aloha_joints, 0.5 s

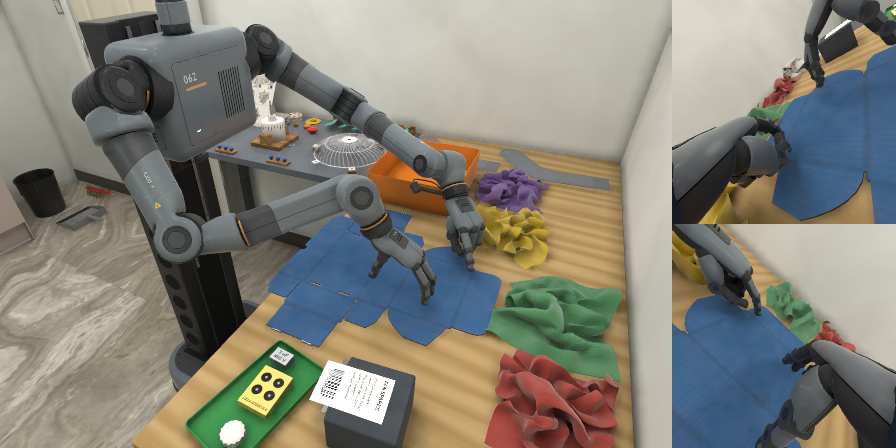R joints 28 16 -36 91 10 -77 38, 611 -63 53, -8 -2 -100, 99 12 -9, 96, tips 17 -13 122, 29 106 123, 6 107 125, -18 107 121. L joints 41 36 -46 72 73 -37 -24, 694 126 18, 13 -16 -98, -68 71 -21, 0, tips 35 -77 95, 30 -110 121, 6 -40 65, -13 -38 59. Torso joints 682. Base. Camera 828 -689 639, -42 72 -55, 88 48 -4
[0.717, 0.634, -0.801, 1.256, 1.279, -0.640, -0.416, 0.00, 0.035, -0.077, 0.095, 0.030, -0.110, 0.121, 0.006, -0.040, 0.065, -0.013, -0.038, 0.059, 0.492, 0.278, -0.636, 1.587, 0.179, -1.344, 0.663, 1.00, 0.017, -0.013, 0.122, 0.029, 0.106, 0.123, 0.006, 0.107, 0.125, -0.018, 0.107, 0.121, 0.682, 0.000, 0.000, 0.000]

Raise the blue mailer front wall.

[0.754, 0.652, -0.716, 1.147, 1.655, -0.952, -0.957, 0.00, 0.035, -0.077, 0.095, 0.029, -0.109, 0.120, 0.006, -0.040, 0.064, -0.013, -0.037, 0.059, 0.620, 0.237, -0.628, 1.357, 0.225, -1.217, 0.619, 1.00, 0.017, -0.012, 0.122, 0.030, 0.107, 0.123, 0.006, 0.107, 0.125, -0.018, 0.107, 0.121, 0.682, 0.000, 0.000, 0.000]
